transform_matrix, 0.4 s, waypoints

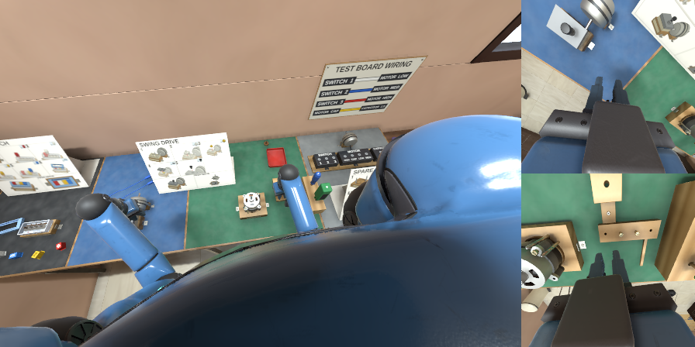R 346 -246 937, 0 1 -100, -15 -99 -1, 18. L 461 354 1048, 20 5 -98, 21 -98 0, 22. Base. Camera 91 -25 1740, 45 -19 -87, -39 -92 0
right matrix: 0.988 -0.153 0.002 0.346 -0.153 -0.988 0.006 -0.246 0.001 -0.007 -1.000 0.937; gripper: 0.018
left matrix: 0.956 0.211 0.204 0.461 0.206 -0.977 0.047 0.354 0.210 -0.003 -0.978 1.048; gripper: 0.022
base: 0.000 0.000 0.000

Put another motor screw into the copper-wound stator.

right matrix: 1.000 0.002 0.005 0.353 0.002 -1.000 0.003 -0.281 0.005 -0.003 -1.000 0.922
